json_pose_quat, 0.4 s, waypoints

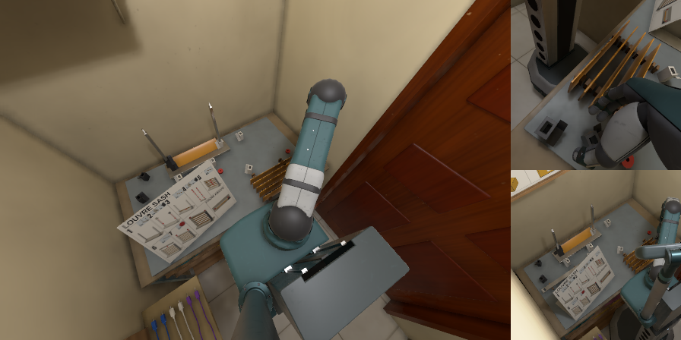R 365 -397 907, -15 -41 -90, -13 91 -39, 51, tips 15 14 124, 24 80 126, 6 80 125. Base. Camera -1 139 1695, 45 -25 -86, -49 -87 0
{"arm": {"position": [0.365, -0.397, 0.907], "rotation": [0.088, 0.047, -0.974, 0.204], "gripper": 0.051, "thumb": [0.015, 0.014, 0.124], "index": [0.024, 0.080, 0.126], "middle": [0.006, 0.080, 0.125]}, "base": [0.000, 0.000, 0.000]}

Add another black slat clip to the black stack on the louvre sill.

{"arm": {"position": [0.347, -0.434, 0.901], "rotation": [0.073, 0.082, -0.978, 0.178], "thumb": [0.015, 0.013, 0.124], "middle": [0.006, 0.081, 0.125]}}
